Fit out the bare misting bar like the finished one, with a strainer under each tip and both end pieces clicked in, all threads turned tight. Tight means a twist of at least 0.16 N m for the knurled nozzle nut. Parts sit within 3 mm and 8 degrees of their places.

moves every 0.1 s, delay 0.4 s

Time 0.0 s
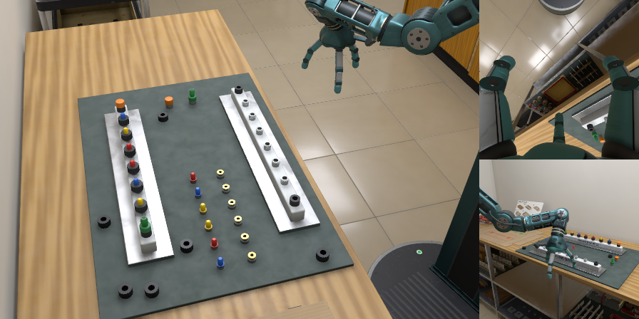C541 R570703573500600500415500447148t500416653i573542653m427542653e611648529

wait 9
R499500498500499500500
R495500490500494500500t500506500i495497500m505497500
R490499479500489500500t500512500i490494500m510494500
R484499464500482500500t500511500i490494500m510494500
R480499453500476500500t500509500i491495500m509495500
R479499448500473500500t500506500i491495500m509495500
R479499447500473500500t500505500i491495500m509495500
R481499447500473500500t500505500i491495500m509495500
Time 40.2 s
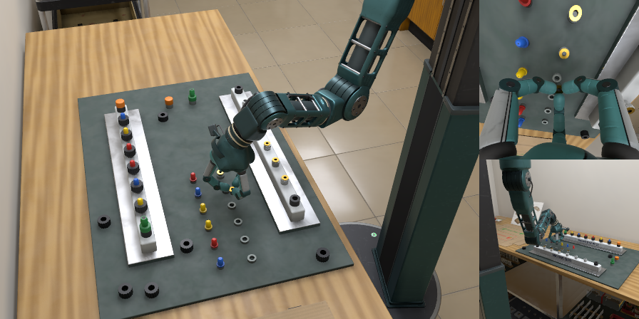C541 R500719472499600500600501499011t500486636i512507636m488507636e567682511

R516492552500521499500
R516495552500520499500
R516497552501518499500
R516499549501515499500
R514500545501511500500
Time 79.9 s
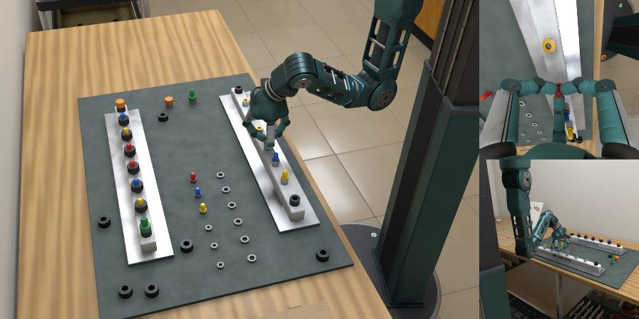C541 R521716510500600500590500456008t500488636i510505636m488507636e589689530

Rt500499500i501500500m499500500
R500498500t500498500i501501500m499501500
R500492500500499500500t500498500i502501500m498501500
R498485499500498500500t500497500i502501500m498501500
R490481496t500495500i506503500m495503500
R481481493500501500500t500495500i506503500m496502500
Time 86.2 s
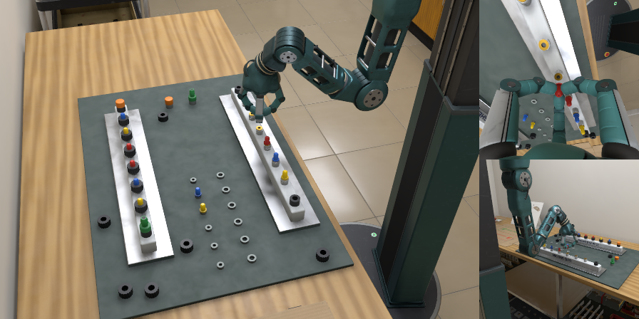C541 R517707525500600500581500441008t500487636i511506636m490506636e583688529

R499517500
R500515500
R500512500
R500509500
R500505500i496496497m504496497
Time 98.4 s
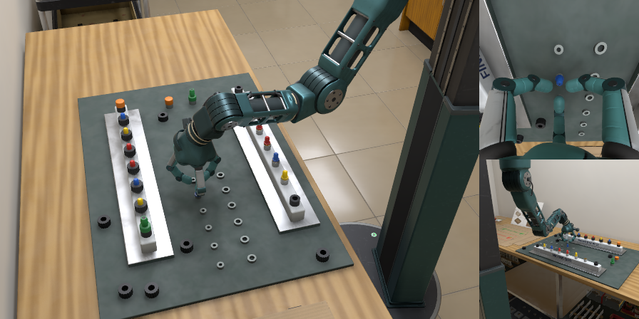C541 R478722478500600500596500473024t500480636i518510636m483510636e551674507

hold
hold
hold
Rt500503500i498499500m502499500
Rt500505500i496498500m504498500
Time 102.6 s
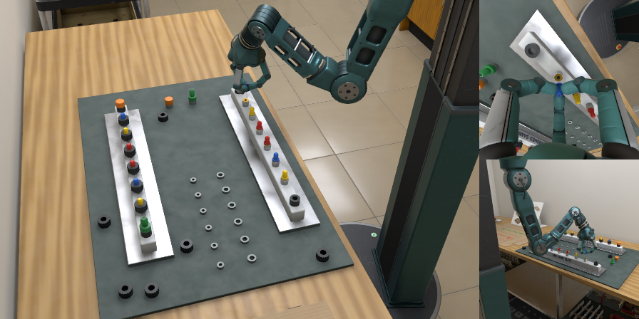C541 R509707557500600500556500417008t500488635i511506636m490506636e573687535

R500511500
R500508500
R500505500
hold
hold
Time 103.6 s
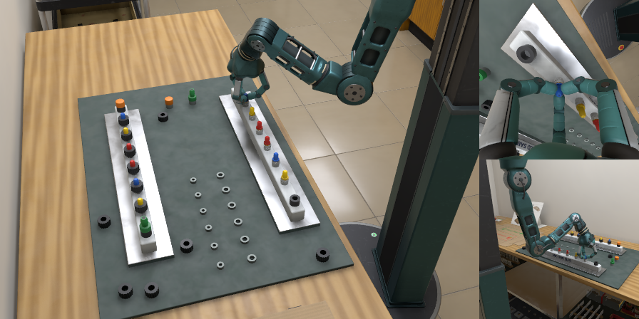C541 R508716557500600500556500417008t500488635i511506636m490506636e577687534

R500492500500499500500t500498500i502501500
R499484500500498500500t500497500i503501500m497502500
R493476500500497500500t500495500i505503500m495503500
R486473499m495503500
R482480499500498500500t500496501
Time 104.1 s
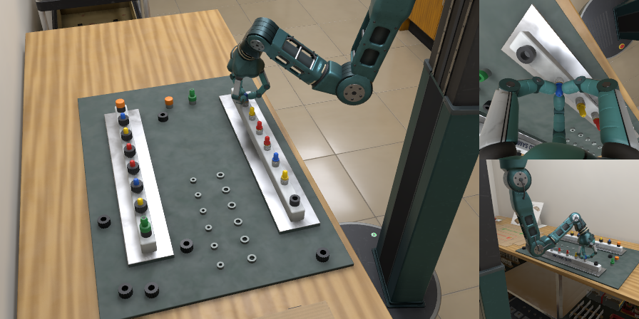C541 R508715557500600500555500416011t500486636i512507636m489507636e576687534

R483489500t500498501
R490496500
hold
hold
hold
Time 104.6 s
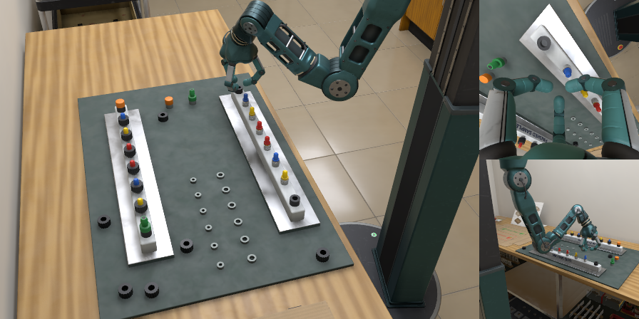C541 R502704557500600500558500419023t500480636i517510636m483510636e567685535

Rt500498502i502501503m497502503
R499500500t500484512i514508512m486508512
Rt500463518i534519518m466519518
Rt500450513i547527513m453527513
Rt500455504i541524504m459524504
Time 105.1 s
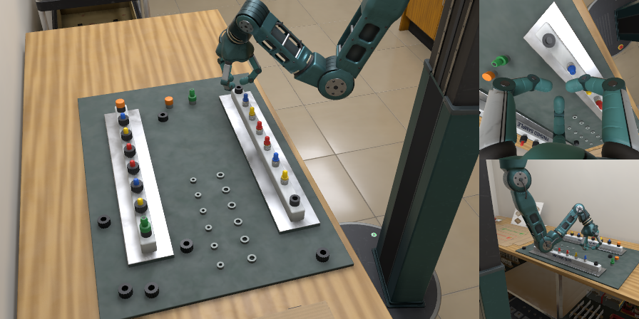C541 R501704557500600500558500419024t500479637i518510636m482510636e565684536

Rt500472498
hold
hold
hold
R489498500t500510500i496497500m505497500
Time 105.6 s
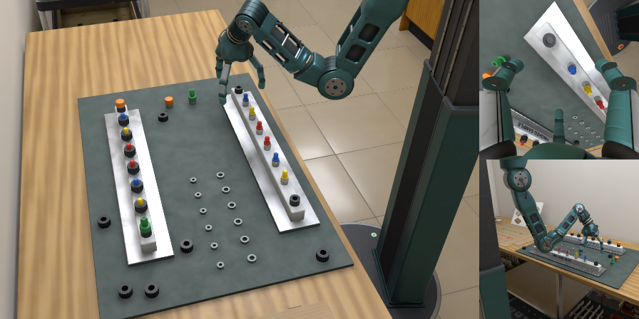C541 R501704557500600500558500419139t500423654i568539654m432539654e565684536

R477496499t500513500i491495500m509495500
R462497499500499500500t500511499i491495499m509495499
R450501499500498500500t500507499i492495499m509495499
R445507499500498500500t500505500i491495500m509495500
R446511499500498500500t500504500i490494500m510494500
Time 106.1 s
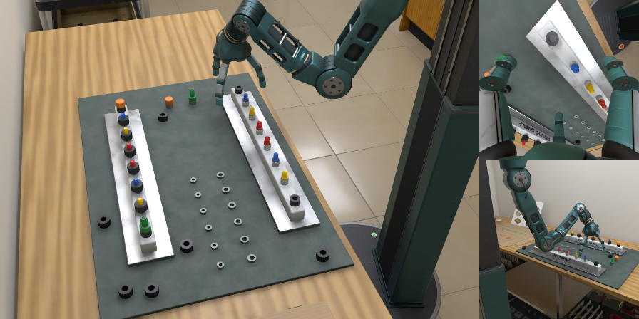C541 R499703557500600500558500419148t500418653i572541653m428541653e563684536

R447516499500497501500t500505500i490494500m510494500
R449520499500497501500t500506500i490494500m510494500
R453523499500498501500t500507500i490494500m510494500
R458524499t500508500i490494500m510494500
R469521499t500508500i490494500m510494500
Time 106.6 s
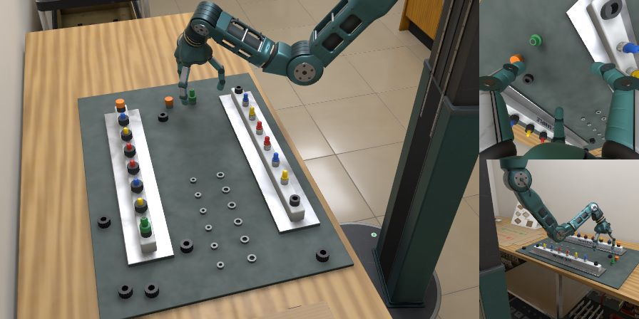C541 R474705557501600500561499420115t500433653i556532653m444532653e545674537

R481516499t500509500i490494500m510494500
R492509500501499501500t500509500i489494500m510494500
Rt500510500i489494500m511494500
R500500500500500501500t500512500i489494500m510494500
Rt500512500i495497500m505497500
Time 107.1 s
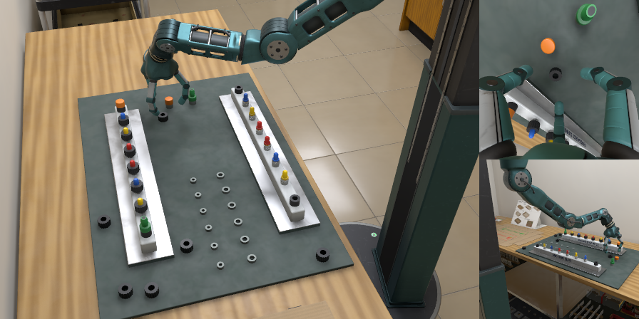C541 R450717556501600499563499422081t500445652i540523653m461523653e528659537

Rt500512500i496498500m504498500
Rt500506500
Rt500503499i493496498m507496498
Rt500502500i499500500m501499500
Ri499499500m501499500
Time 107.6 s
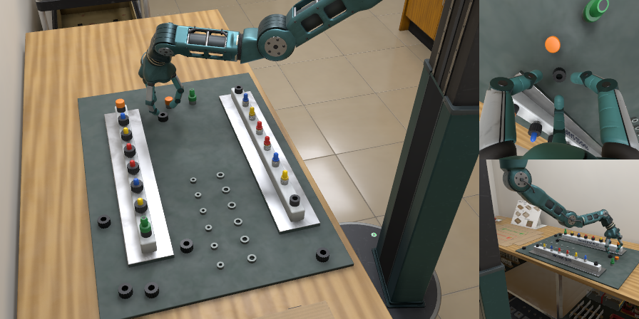C541 R449719556500600500563500423049t500462653i526515653m473515653e526657537

Rt500505499i496498498m504498498
Rt500502500i502501500m498501500
Rt500502500
hold
hold
R500504500
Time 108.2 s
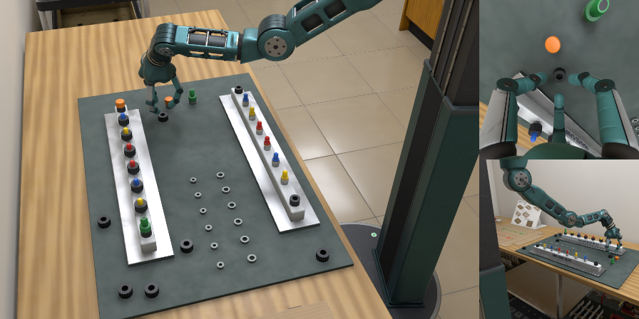C541 R449719556500600500563500423038t500469652i522513652m478513652e526657537

R500510500
R500515501
R501518501
R501516500
R500512500
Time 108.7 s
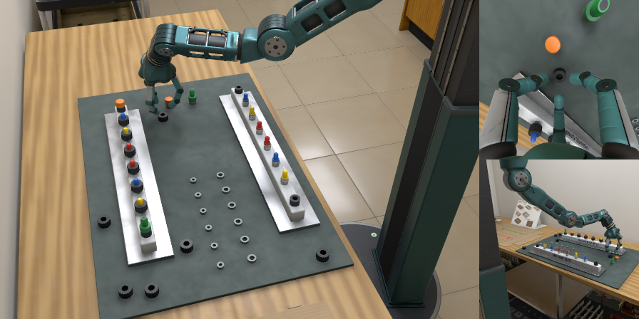C541 R449719556500600500563500423040t500471652i524514652m476514652e526657537

R500507500
R500503500
hold
hold
hold
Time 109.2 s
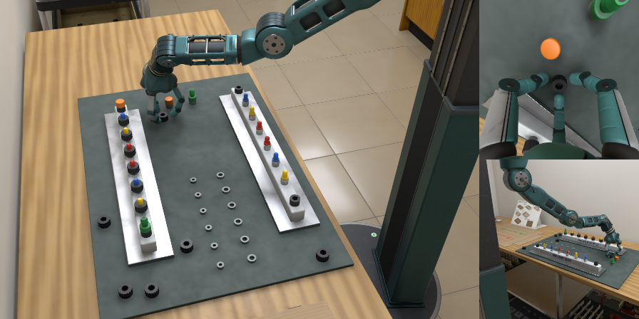C541 R449727556500600500563500423040t500471652i525514652m475514652e525655537

Rt500504500i496498500m503498500
hold
Rt500504500i496498500m504498500
Rt500504500i496498500m504498500
Rt500504500i496498500m504498500
Rt500504500i496498500m504498500
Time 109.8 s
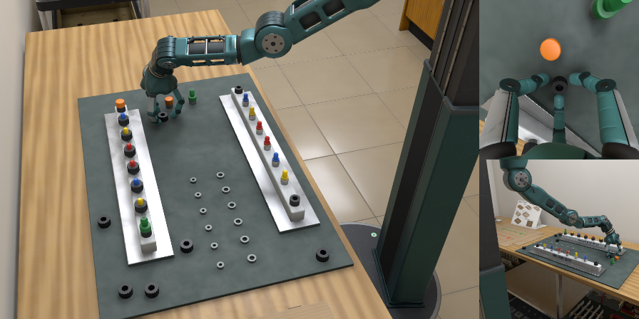C541 R449728556500600500563500423037t500473652i523513652m477513652e524655537

Rt500504500i496498500m504498500
Rt500502499i496498498m503498498
Rt500507497i490494495m510495495
Rt500512494i484491491m515491491
R501494500m515491492
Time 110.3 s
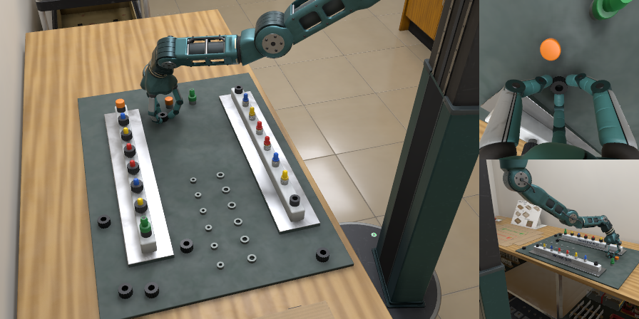C541 R449728556500600500563500423027t500479652i519511653m481511653e524655537

R502483499500499500500
R508474498500498500500
R517469496500496500500
R528470493500494500500
R537472491500491500500
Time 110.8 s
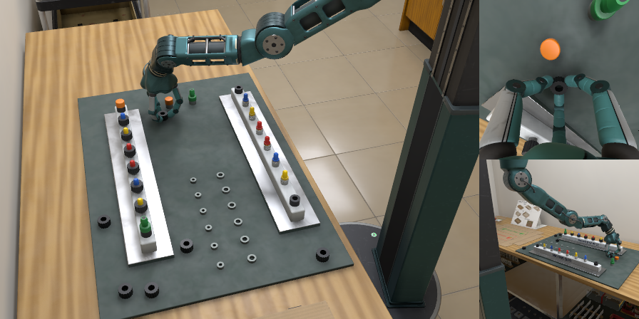C541 R449727556500600500563500423023t500480652i517510652m483510651e525656537

R545477490500488499500
R549482489500486499500
R552486488500484499500
R553489487500484499500
R553492487500485499500
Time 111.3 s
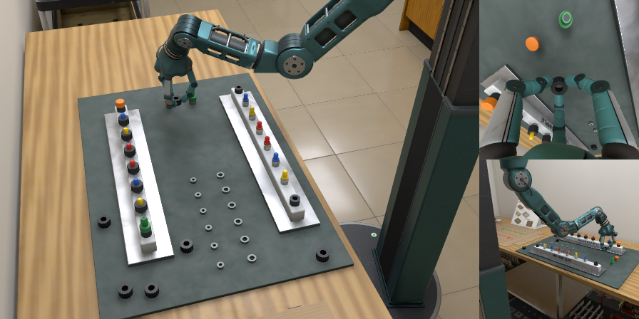C541 R460712554499600500570501429023t500480652i517510652m483510651e538669536

R553494487499486499500
R552496488499488499500
R550498489500491499500
R542499490500495499500
R529500493500497499500
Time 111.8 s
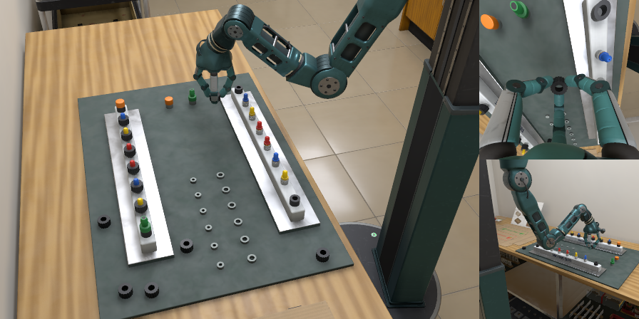C541 R490705546499600501588501452023t500480652i517510652m483510651e559682534

R516501496
R506501498
hold
R499500500499500499500
hold
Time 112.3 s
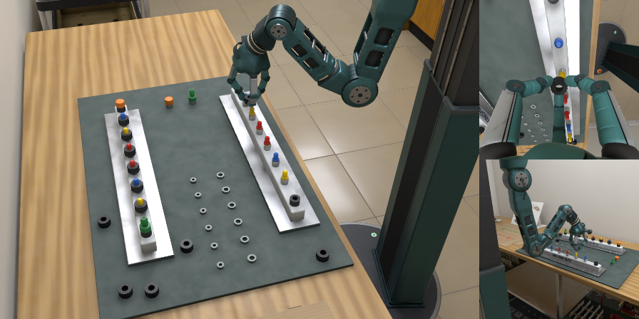C541 R512703542499600500593501463023t500480652i517510652m483510651e579688533

hold
R501507501
R501514501500499500500
R501516500
R500513500501499500500
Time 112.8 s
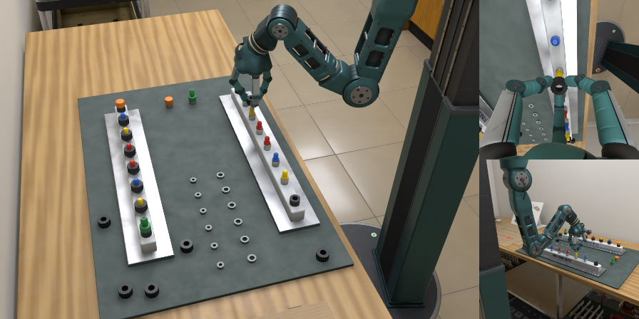C541 R512704541500600500593500464023t500480652i517510652m483510651e580688533

R500511500
R500510500500499501500
R500509500
R500508500500499500500
hold
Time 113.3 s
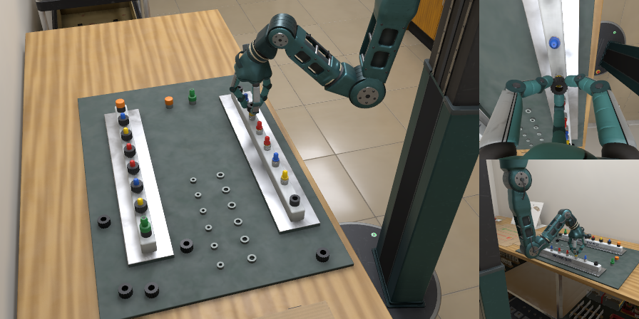C541 R513710541500600500594500465023t500480652i517510652m483510651e584689532

hold
hold
R500501500500518500500
R500501500500536500500
R499501500500544500500
R499501500500544500500
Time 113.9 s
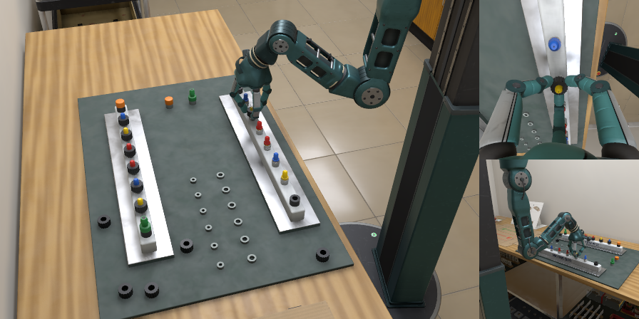C541 R513713541500600500594500466023t500480651i517510652m483510651e586689532

R499501500500540500500
R499501500500533500500
R499501500500519500500
Rt500511495i485491492m513492494
hold
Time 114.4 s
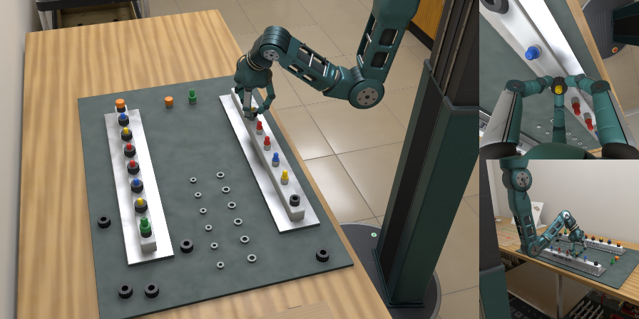C541 R513714541500600500567500425023t500480651i517510652m483510651e581688531

hold
R499501500500501499500t500506498i492495497m507496497
R499501500500503499500t500499500i499500500m501500500
Ri501500500m499500500
R500499500500500500500t500499500i501501500m499501500
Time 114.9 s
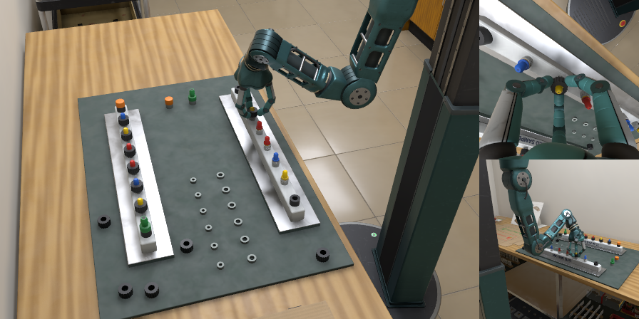C541 R513714541499600500533500406023t500480651i517510652m483510651e576687530

R500493500500496500500t500498500i501501500m498501500
R500486499500491500500
R498479495500484500500
R496476489500478500500t500499500i502501500
R491476478500475500500t500499500m498501500
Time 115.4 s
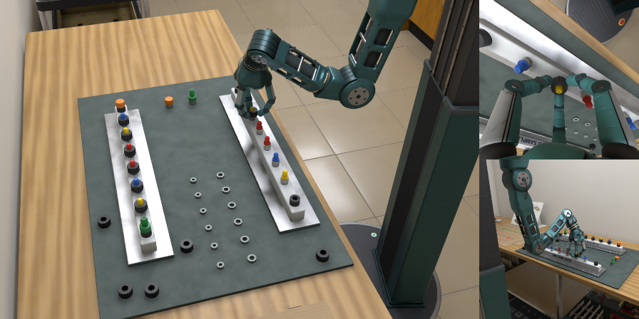C541 R513713541500600500531500405027t500478652i519511652m481511652e576687530

R487478466499474500500t500498500i502501500
R484481456499475500500
R482484451500478500500
R482487449500483500500
R481490448499487500500
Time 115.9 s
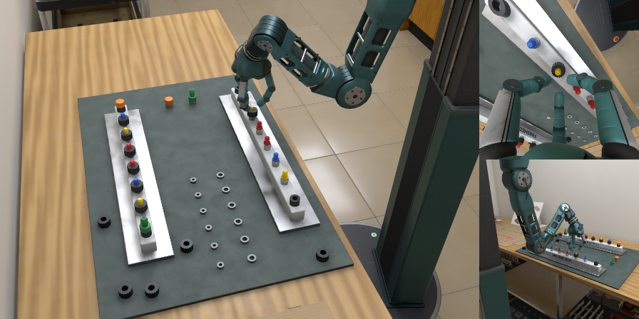C541 R511704538500600501555500416030t500476652i520512652m480512652e572686529

R481492447499492500500
R481493447
R481495447
R481496447
R480496447
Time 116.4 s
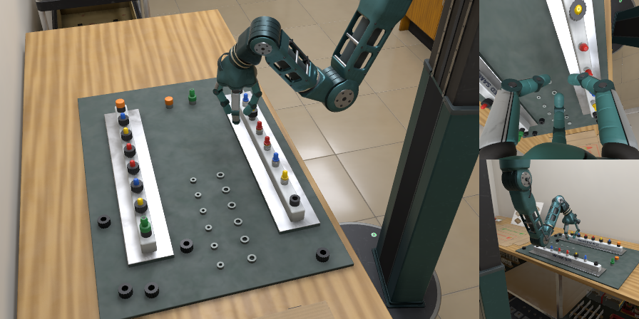C541 R501695511500600501584500446034t500475652i522513652m478512652e561682519

R481497448499498501500
R481498448499496501500
R481498448499494500500
R480498447500493500500
R480499447500492501500
